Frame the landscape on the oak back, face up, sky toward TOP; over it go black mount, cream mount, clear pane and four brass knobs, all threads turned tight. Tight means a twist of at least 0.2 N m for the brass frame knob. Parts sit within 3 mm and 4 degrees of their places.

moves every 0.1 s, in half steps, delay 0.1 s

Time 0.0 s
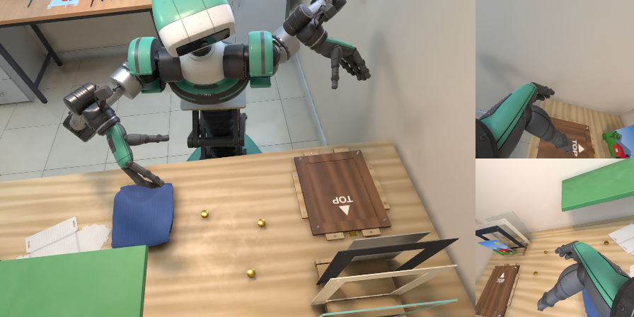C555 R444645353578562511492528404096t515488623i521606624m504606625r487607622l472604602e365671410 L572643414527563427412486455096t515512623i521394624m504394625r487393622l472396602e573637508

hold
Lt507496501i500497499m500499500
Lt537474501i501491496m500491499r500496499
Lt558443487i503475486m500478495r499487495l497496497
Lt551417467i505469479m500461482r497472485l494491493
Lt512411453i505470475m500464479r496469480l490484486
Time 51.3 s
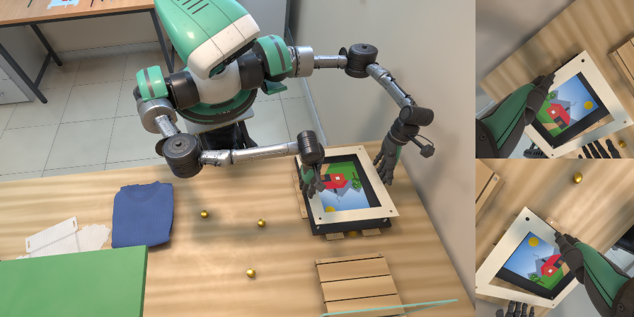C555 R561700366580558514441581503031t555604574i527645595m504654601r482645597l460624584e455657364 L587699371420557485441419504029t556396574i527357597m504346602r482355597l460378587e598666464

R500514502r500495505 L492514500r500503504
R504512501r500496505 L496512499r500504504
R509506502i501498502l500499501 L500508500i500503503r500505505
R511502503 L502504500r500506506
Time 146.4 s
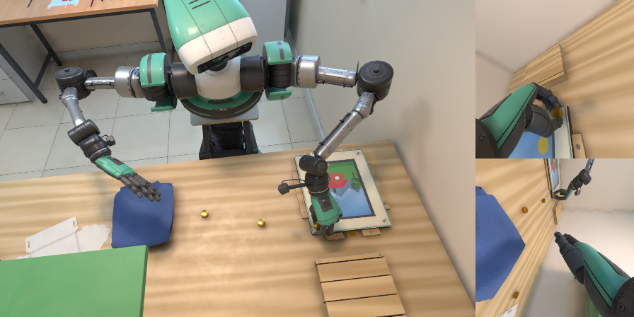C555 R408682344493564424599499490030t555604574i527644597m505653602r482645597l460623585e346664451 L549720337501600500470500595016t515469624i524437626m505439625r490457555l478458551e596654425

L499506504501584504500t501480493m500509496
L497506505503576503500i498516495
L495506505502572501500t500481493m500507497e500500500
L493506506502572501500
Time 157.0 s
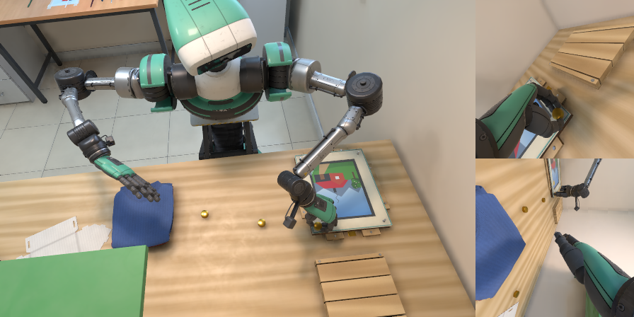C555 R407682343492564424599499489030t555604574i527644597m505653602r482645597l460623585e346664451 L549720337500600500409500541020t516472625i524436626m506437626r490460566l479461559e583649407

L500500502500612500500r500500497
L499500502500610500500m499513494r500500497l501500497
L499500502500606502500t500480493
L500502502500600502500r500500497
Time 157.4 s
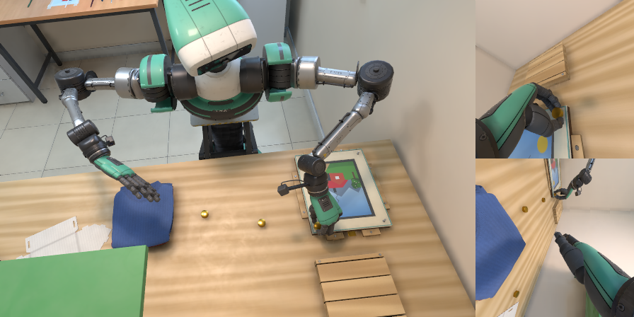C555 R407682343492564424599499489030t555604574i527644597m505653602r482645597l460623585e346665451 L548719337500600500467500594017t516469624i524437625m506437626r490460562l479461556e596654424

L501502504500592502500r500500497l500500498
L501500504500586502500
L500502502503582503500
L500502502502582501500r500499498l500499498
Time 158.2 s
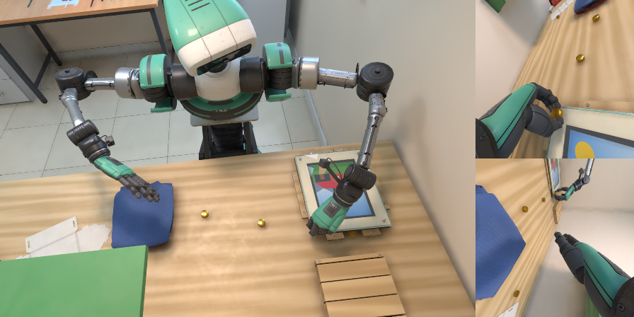C555 R407682343492564424599499489030t555604574i527644597m505653602r482645597l460623585e346665452 L549719337501600499583500556017t516469624i524437625m505438625r491459557l479460552e598659427

L500500502502612501500
L500498502502614501500r500498499l500499500
L500498500502614500500t499484495i499508498m500512495e430502406
L500498500502612500500t499487496i499506498m501510496
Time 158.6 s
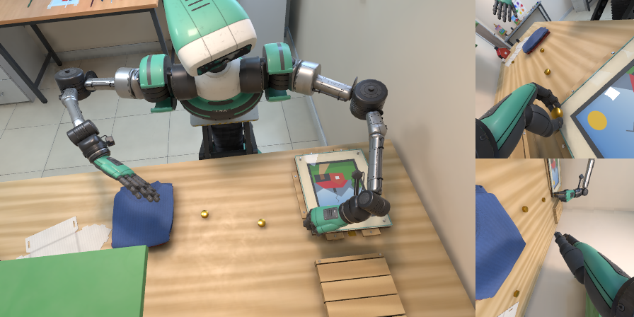C555 R407682343492564424599499489030t555604574i527644597m505653602r482645597l460623585e346665451 L549720337500600499600500490017t515469624i524437625m505437625r490459556l478459551e588662410

L500498500502612500500e419492423
L500498500502612500500t499485496m500511496
L500496500501584498500t499482494i499506498
L500498500502540500500t499485495
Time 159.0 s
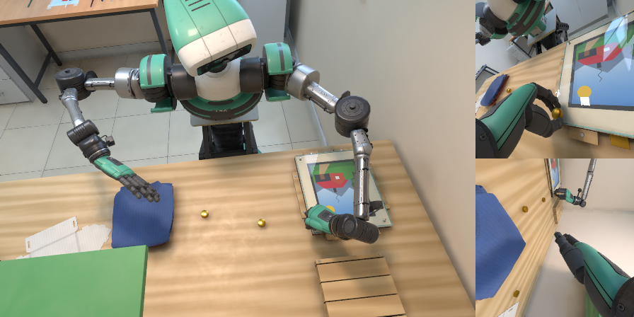C555 R407682343492564424599499489030t555604574i527644597m505653602r482645597l460623585e346665451 L549720337499600499561500421018t515470624i524438625m507438625r490457556l478458551e572661394

L500498502500510500500t499482494i499507498m500511495
Lt499480494i499509498m500511495
Lt499479493i499509497m500512495
Lt498480493m500511495
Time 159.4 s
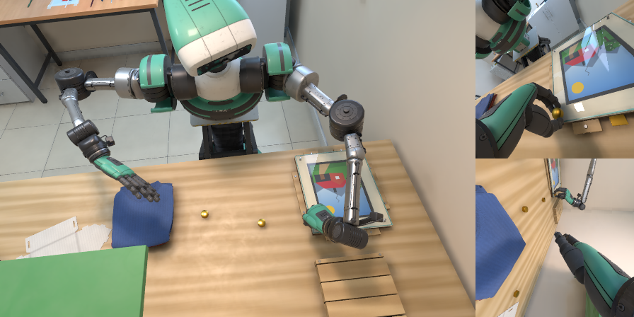C555 R407682343492564424599499489030t555604574i527644597m505653602r482645597l460623585e346665451 L549720337499600500537500407017t516470624i524437625m506439625r490457556l478458551e570661392

Lt499490498i499504499m500505498
L502498501500498500500t500501500i500499500m500499500
L502498501500472500500
L502496501500432500500t500501500i500498500m500498500e538496530
L505496503500404500500t500502500i500498500m500498500
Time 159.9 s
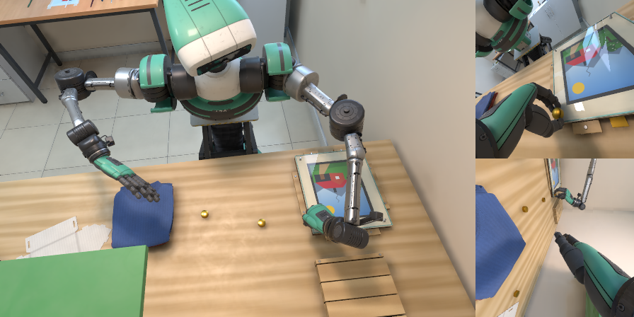C555 R407682343492564424599499489030t555604574i527644597m505653602r482645597l460623585e346665451 L549720337500600500544500410021t516472625i524436625m506437626r490457556l478458551e570661393

L503496503498392500500t500503500i500496500m500497500
L500496502498390500500i500498500m500498499e575492580
L500498500498390500500t500501500
L498498500499390502500
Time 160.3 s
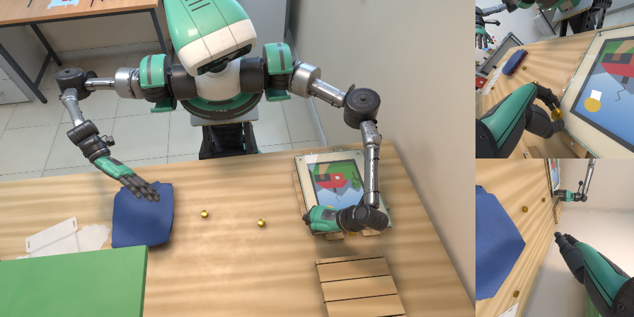C555 R407682343492564424599499489030t555604574i527644597m505653602r482645597l460623585e346664451 L550719337501600500592499462027t516475624i524433625m506433626r490457556l478458551e584661405

L499500502499390502500m500501500
L499498502499392502500e546494588
L497498503498396500500
L496498501498402500500
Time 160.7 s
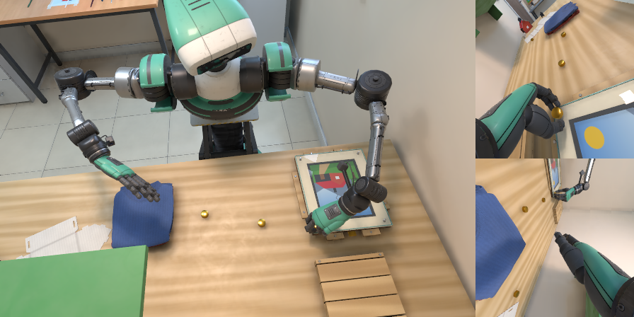C555 R407682343492564424599499489030t555604574i527644597m505653602r482645597l460623585e346665451 L549719337501600500593499537027t516475624i524433625m506433625r490457556l478458551e596659422

L496494499496408501500
L497498503498412500500e507494529
L498498500498416500500
L498500500498414500500
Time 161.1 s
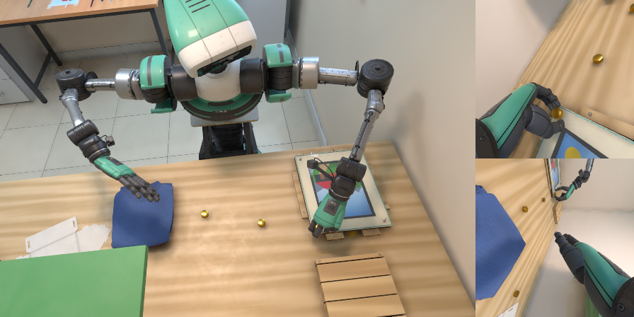C555 R407682343492564424599499489030t555604574i527644597m505653602r482645597l460623585e346665451 L549719338501600500549499587027t516475624i524433625m506433626r490457556l478458551e600659432

L500504500500408500500
L500498498500400500500
L500498498500394498500
L500496498500392498500
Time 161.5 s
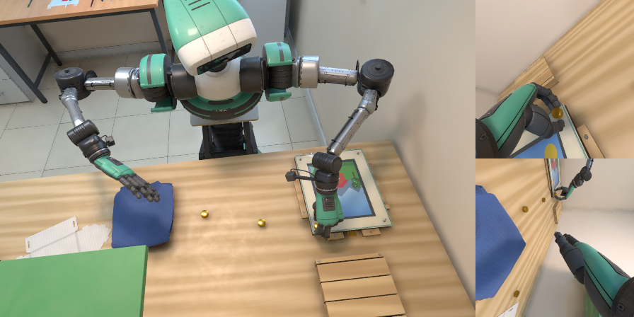C555 R407682343492564424599499489030t555604574i527644597m505653602r482645597l460623585e346664451 L549719337499600500495500600027t516475624i524433625m506433626r490457556l478458551e598657429

L500498498500392498500e451476411
L500498498500392498500i500499500m500499500r500501501l500500501
L500498500501390498500m500498500r500502504l501502502e435480413
L500500500502390500500r500501504l501502503
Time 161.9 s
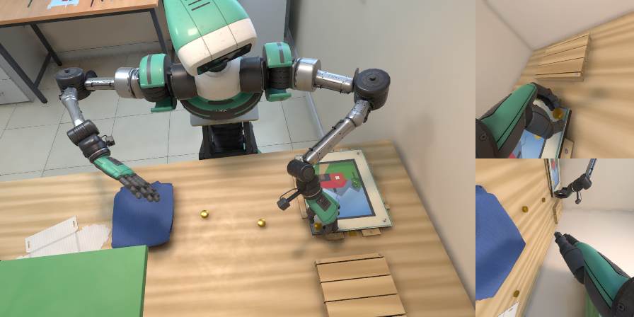C555 R407682343492564424599499489030t555604574i527644597m505653602r482645597l460623585e346664451 L549719337499600499420500561027t516475624i524433625m506433625r490457556l478458551e589653412

L500498500501392498500t499500500r500501503l501502506e435500429
L499504502502392500500i500499500r500501505e438502439
L498504500502392500500r500501505e436490448
L500500500502416500500r500501505l500500502e450486465
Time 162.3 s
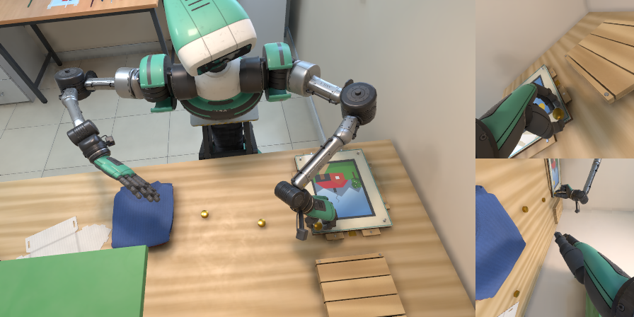C555 R407682343492564424599499489030t555604574i527644597m505653602r482645597l460623585e346665451 L549719337499600499401499486028t515475624i524432625m506431625r490459561l479461557e576653398

L500496500500458500500r500500502l500500502
L500498502r500500502
Lr500500501
hold
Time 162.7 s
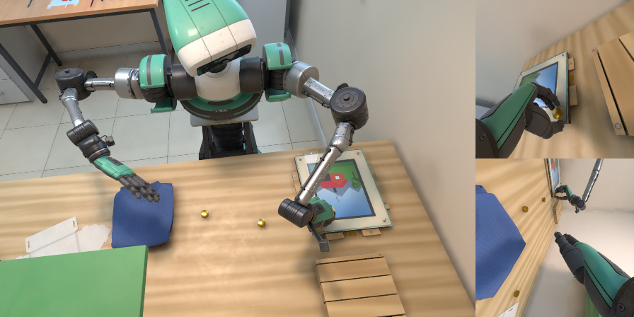C555 R407682343492564424599499489030t555604574i527644597m505653602r482645597l460623585e346665451 L549720337500600500413500450029t515475624i524431625m506431625r490460565l479461559e570651394

Lt500494500i500505500m500506500
L500500500t500489500i500511500m500511500
L500500500500502500500t500494499i499502500m500503499
Lt502481493i498507497m500507496r500500498l500500498
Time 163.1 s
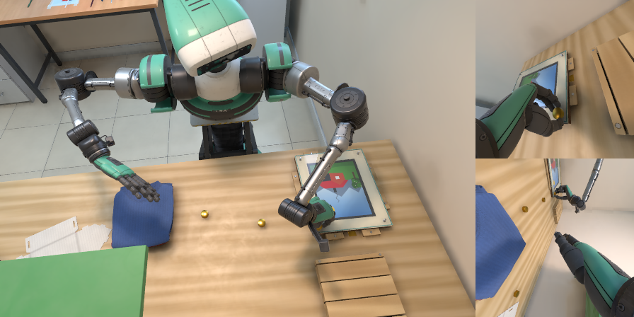C555 R407682343492564424599499489030t555604574i527644597m505653602r482645597l460623585e346665451 L549720337500600500413500450020t515471625i525436626m506437626r490460566l479461559e570651394

L500500500500520500500t504466485i497514494m499514492r500500497
L500500500500554500500t506459479i497520492m499519490l501500497e519484518
L502498501500580500500t505461480r500500497
L502496501500588500500t504464482m500517492r500500497l501499498
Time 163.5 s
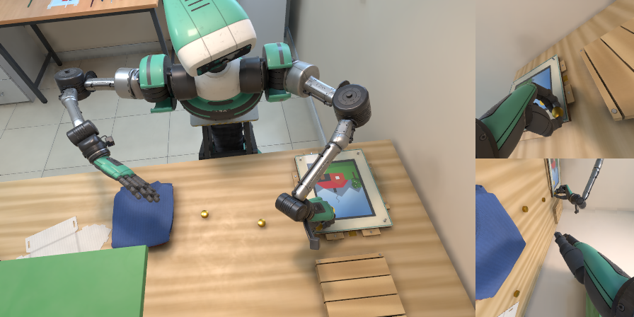C555 R407682343492564424599499489030t555604574i527644597m505653602r482645597l460623585e346665451 L548720337500600500403500474015t517467624i523435625m505439624r490460563l479461557e571650395

L500496500500590500500t500469486i498518494m501511495l501499498e544482545
L500496498500592500500t498468485i498519493r500500497l500500498
L498498500500592500500t497465482i498521492m501511494l500500498
L498498499500592502500t498461479i498523491m500514493r500500497l500500498
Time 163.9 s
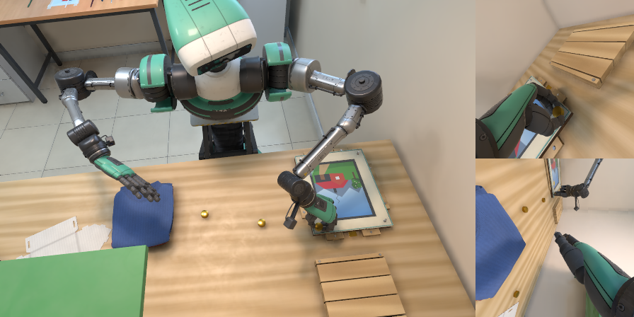C555 R407682343492564424599499489030t555604574i527644597m505653602r482645597l460623585e346665451 L549720337500600500408500538015t520467624i523435625m505441624r490460560l479460554e581647404

L496498499500572502500t497462480l500499498e546522555
L498498499500538500500i497524491r500499498l500499498
L500496498t495465481
hold
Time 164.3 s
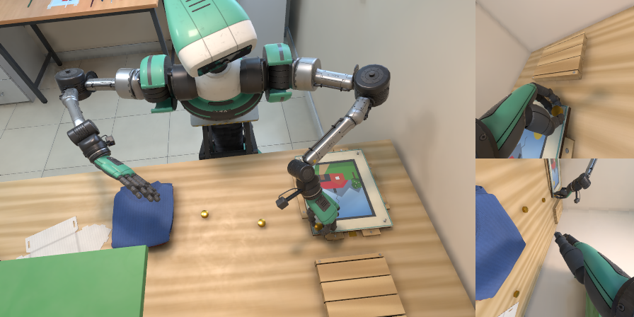C555 R407682344492564424599499489030t555604574i527644597m505653602r482645597l460623585e346665451 L549720337501600500431500572011t521465623i527436625m503441623r491460558l479459552e590650414

Lt494465481r499499499l500499499
L500496498500520502500
L500498498500558502500
L500498498500586502500t492465481r500498499
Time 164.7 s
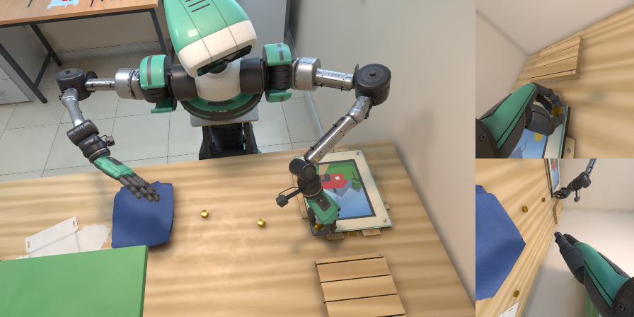C555 R407682343492564424599499489030t555604574i527644597m505653602r482645597l460623585e346665451 L549720338500600500438500579011t521465623i527436625m503442623r490459557l478458551e591651416

L498498499500596502500
L498498499500578502500t488466482i494522491m502509495
L498498499500542502500t484468482i494521492
L495498497t482471484
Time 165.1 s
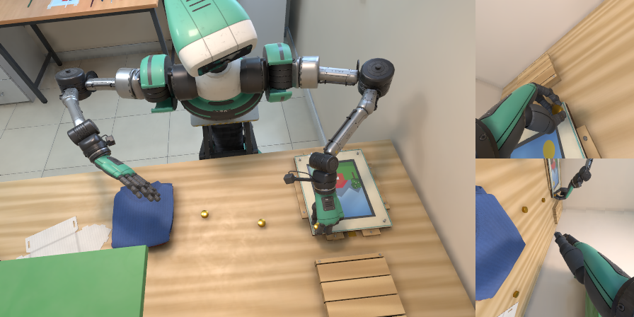C555 R408682344492564423599499489030t555604574i527644597m505653602r482645597l460623585e346665451 L549720338500600499490501600006t528461622i527434625m503446623r490457556l478458551e598656429

Lt482473486i494521493m503506496
Lt482474486
Lt481474486i495521493
L493500496502522501500t481474486m502505496
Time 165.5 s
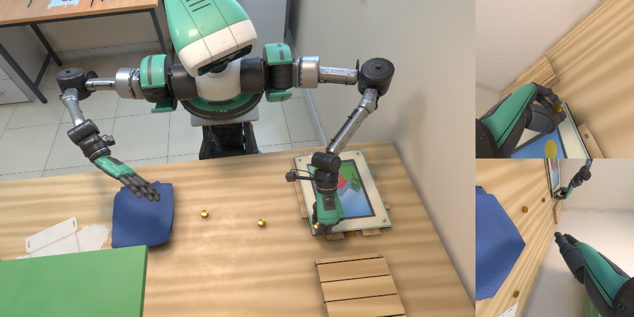C555 R408682344492564423599499489030t555604574i527644597m505653602r482645597l460623585e346665451 L550720338500600499492501600010t520463623i527432626m504446623r490457556l478458551e599657430

L491500496502552501500t493476488i494521493m502503497
L488500501502570501500t513482492i494519494m500504496
L488500503502570501500t514480491i495522493m500509495
L489500505502552501500t514482492i496522493m500510495
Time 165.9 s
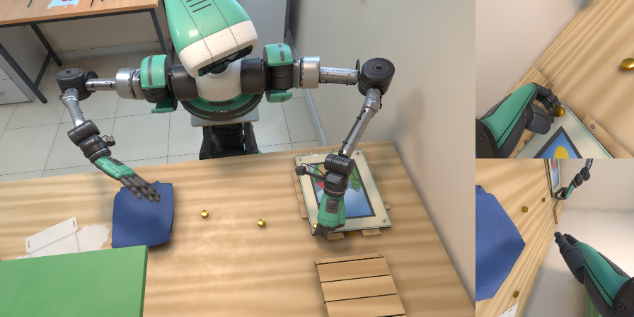C555 R408682343492564424599499489030t555604574i527644597m505653602r482645597l460623585e346665451 L550720336500600499528501596000t504449616i524436625m506445622r490457556l478458551e600659433

L490500509502526501500
Lt512487495
Lt512490497i498515495m498513495
Lt511495499i499513495m498512495
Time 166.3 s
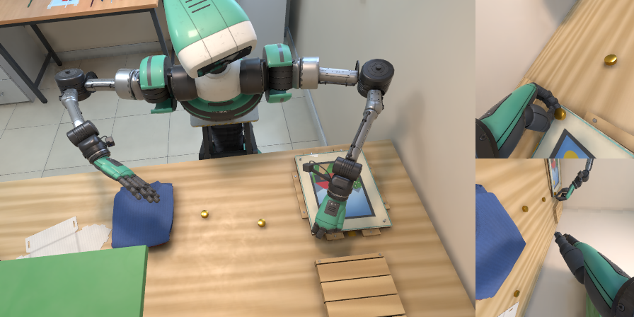C555 R407682343492564424599499489030t555604574i527644597m505653602r482645597l460623585e346665451 L549719336500600498544502590000t506446616i523440625m508442624r490457556l478458551e600659432

Lt510499501i499511496m498509496r500500501l500500501
L493504514504498501500t507513505i500501498m499500498r500500503l501501504
L493504514504496501500t506528508i500491500m500490500r500502508l501502507
Lt506532508i500489500m500487500r500503508l500502504
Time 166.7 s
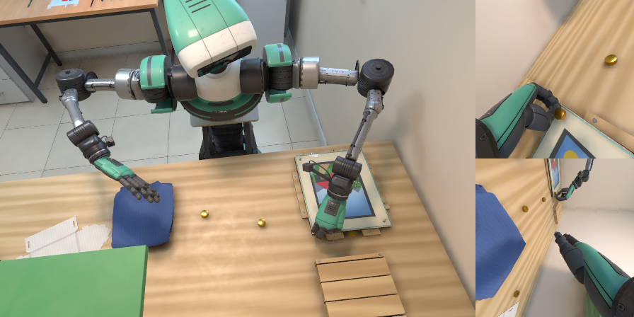C555 R407682343492564424599499489030t555604574i527644597m505653602r482645597l460623585e346665451 L549719336500600498544502590000t506446616i523438625m506439625r490457558l478459553e600659433

L495508514504496501500t508537508i500488500r500502506
Lt514535506i500494500r500501503l500500502
L499512504504496501500t514523502i500498500r500500502
L502502500502496501500t504502501i500501500
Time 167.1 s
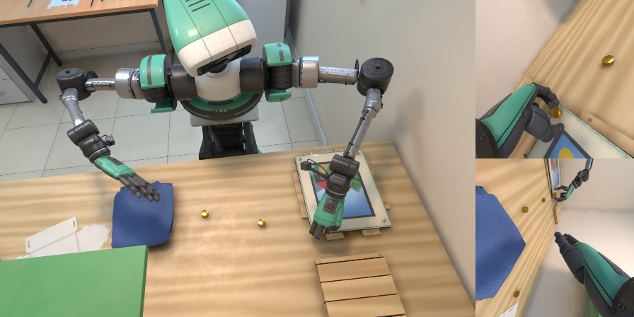C555 R407682344492564424599499489030t555604574i527644597m505653602r482645597l460623585e346665451 L549720337500600499542501591042t515484624i524427625m507428625r490460565l478460557e600659433

Lt498493500l500500501
L500498502500496500500t496490500
L500500502500478500500t497493500
L499498502502450500500l501501501
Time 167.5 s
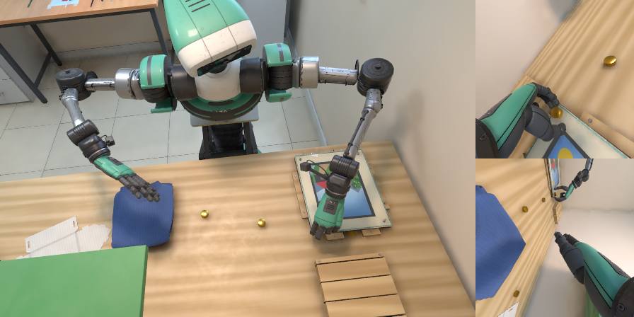C555 R407682344492564424599499489030t555604574i527644597m505653602r482645597l460623585e346665451 L549720337500600500539501592038t515481624i523428625m507427625r490460566l478460559e600659433

L498496500500424500500
L498494499500408498500
L498494499500398498500
L497494497500390498500
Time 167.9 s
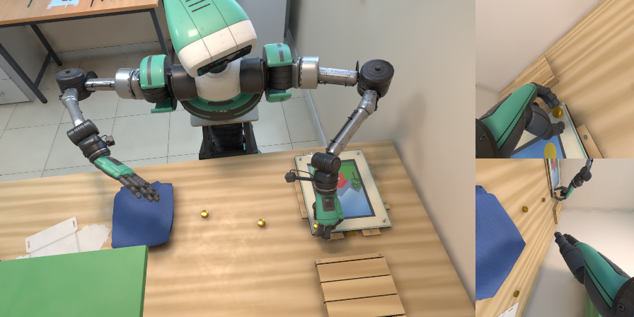C555 R407682344492564424599499489030t555604574i527644597m505653602r482645597l460623585e346665451 L549719338499600500483499599036t515478625i523428625m507427625r490460566l479461560e599658430

L498496499500386498500
L500498498500386498500e442480405
L500498498500386498500e434478409
L498498500500386498500
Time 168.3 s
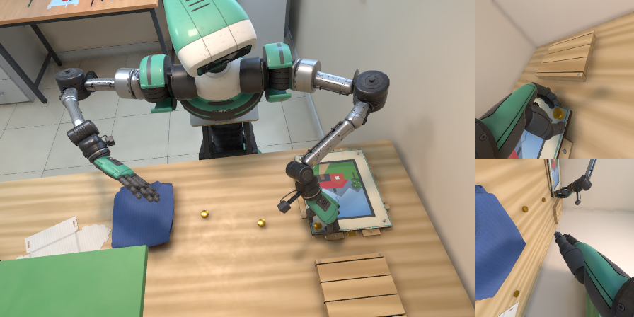C555 R407682343492564424599499489030t555604574i527644597m505653602r482645597l460623585e346665451 L549719337499600499417499556036t515478625i523428625m507427625r490460566l479461560e590654413

L498502500501386498500e432504424
L498504500502388500500e435500438
L498502500502412500500e448492457
L499500502502456500500
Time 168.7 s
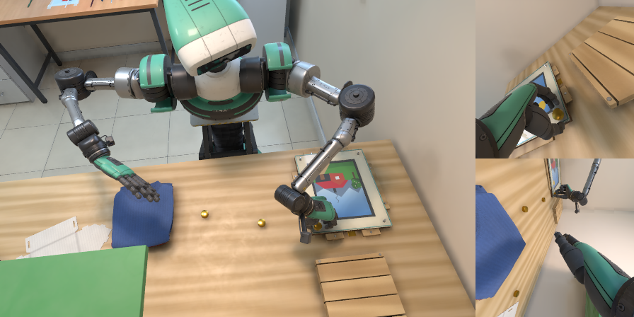C555 R407682343492564424599499489030t555604574i527644597m505653602r482645597l460623585e346664451 L549720337500600499402499479036t515478625i523428625m507427625r490460566l479461560e576653398

L500498500500488500500
hold
hold
Lt500494500i500505500m500506500
L500502500t500488500i500510500m500511500
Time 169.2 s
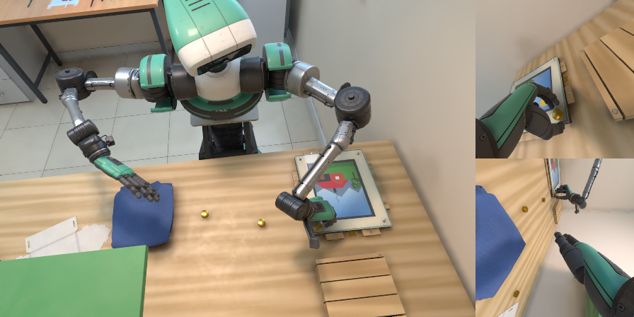C555 R407682343492564424599499489030t555604574i527644597m505653602r482645597l460623585e346665451 L549720337500600500405500468036t515478625i523428625m507427625r490460566l479461560e573652396

L500502502500502500500t500488500i500511500m500512500
L500502502t500495500i500511500
L500500500500502500500i500499500m500501499
L500502500500510500500t502481493i499506497m499507496r500500498l500500499
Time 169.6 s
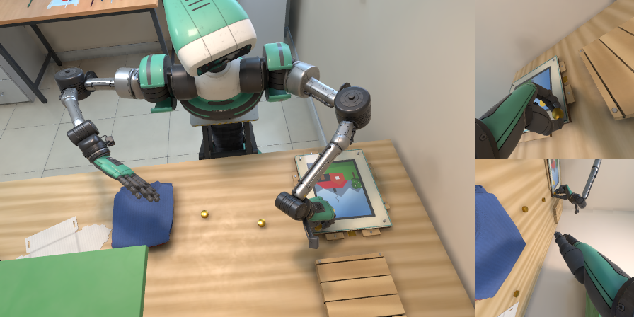C555 R407682343492564424599499489030t555604574i527644597m505653602r482645597l460623585e346665451 L549720337500600500405500469019t514471626i524437626m507437626r490460566l479461560e573653396

L500502500500544500500t504465485i497513494m499514493r500500497l500500497
L500502500500580500500t506457478i497520492m499519490l501500497e538484536
L502500501500600500500t505459478i497520492m499520490r500500497
L502500500500600500500t501460478i497521491r500500497l501499497
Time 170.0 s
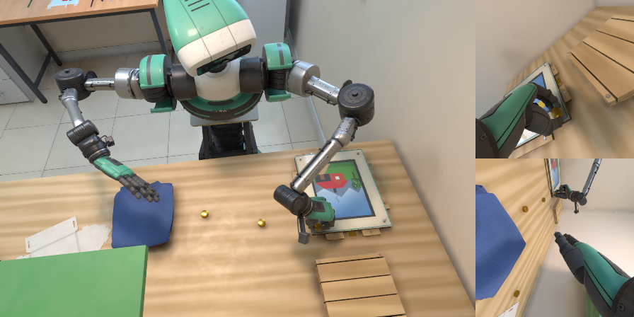C555 R407682343492564424599499489030t555604574i527644597m505653602r482645597l460623585e346665451 L548720337500600500400500498015t518468624i524437625m506438624r490460564l479461557e577651399

L500498498500566500500t496460479i496522491m499516492
L500498498t493461479i496523491m501513493r500500497
Lt490462479i497524490r500500497l500500498
hold
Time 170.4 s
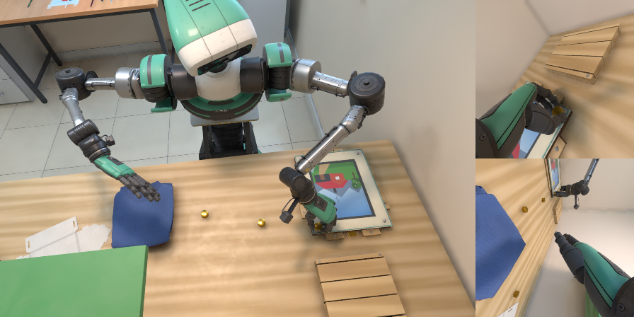C555 R407682344492564424599499489030t555604574i527644597m505653602r482645597l460623585e346665451 L549720338500600500410500544010t526465623i523435625m503444623r490460561l479460554e585651407

L499498496500506502500t488464481m502512494r500499497l500500498e501492504
L499500496500530502500t487464481i494522491m502511494l500499498e515496521
L501500496500558502500t486466482i493520492
L500500498500572502500t484468484i493519493r499499499
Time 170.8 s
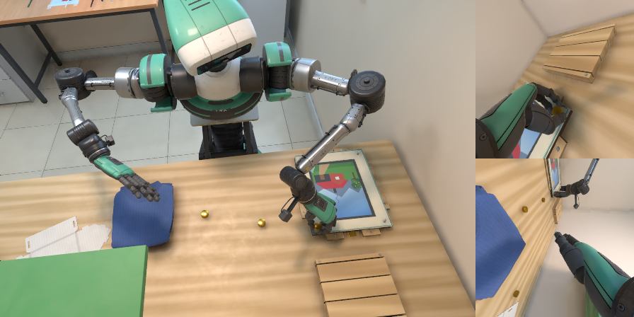C555 R407682344492564423599499489030t555604574i527644597m505653602r482645597l460623585e346664451 L548720338500600500414500550010t526464623i528437625m504442624r491459558l479460552e586650409

L500500502500568500500t485470484i496515494l500499499e536508555
L500500502500544500500r499499499
L503500505500518500500t485471485m500519491r500498499
Li499509496m499521490
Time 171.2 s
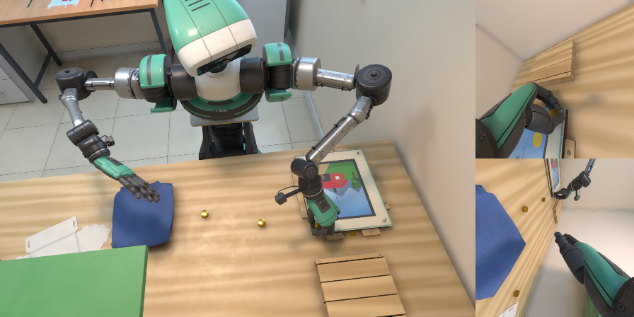C555 R407682343492564424599499489030t555604574i527644597m505653602r482645597l460623585e346664452 L547720336501600499443501582007t522462623i523444623m506436625r490459557l478459551e592651417

Lt488470484
Lt493476489i499507497m499515494
L506500509502498501500t496492497i499501499m501505498
L508500508502496501500t500502500i499498501m501500500r500501500
